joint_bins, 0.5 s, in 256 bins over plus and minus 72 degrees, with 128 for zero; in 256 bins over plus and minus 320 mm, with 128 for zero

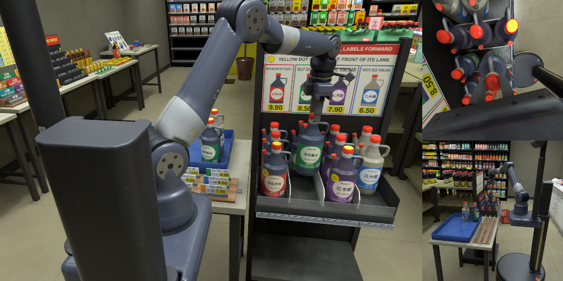R joints 47 44 55 0 81 33, 439 -411 300, -1 1 -100, -99 -16 1, 30. Torso joints 575. Base. Camera -480 -220 642, 89 16 -44, 16 -99 -2

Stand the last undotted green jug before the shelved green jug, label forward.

127 130 124 128 129 129 0 128 128 128 128
